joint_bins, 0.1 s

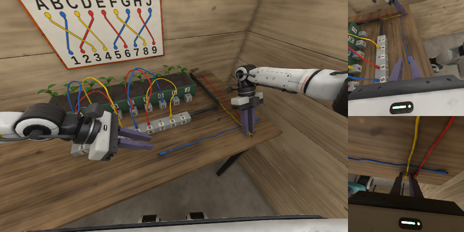R joints 92 36 -113 60 -75 106 4, 444 -364 17, -55 -18 -82, 31 -95 0, 23. L joints 101 68 -111 136 -87 35 -12, 355 77 98, 18 -69 -70, -97 -25 0, 23. Torso joints 317. Base. Camera 148 -3 464, 67 -3 -74, -4 -100 0

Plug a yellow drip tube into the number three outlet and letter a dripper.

128 128 128 128 128 128 128 0 128 128 128 128 128 128 128 46 128 128 128 128
